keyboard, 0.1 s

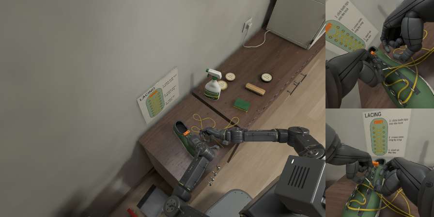R 105 1187 472, -71 66 -26, -53 -25 81, 4, tips 14 27 90, 15 52 91, 5 37 62, -8 34 55, -18 33 50. L 62 1200 451, -10 99 12, 39 15 -91, 0, tips 15 -32 90, 16 -43 92, 5 -37 57, -8 -34 51, -18 -34 46. Base. Camera 1295, -9 86 50, 99 10 0

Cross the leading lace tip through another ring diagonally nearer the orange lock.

R> a1 r2 i1 e1 L> a2 r2
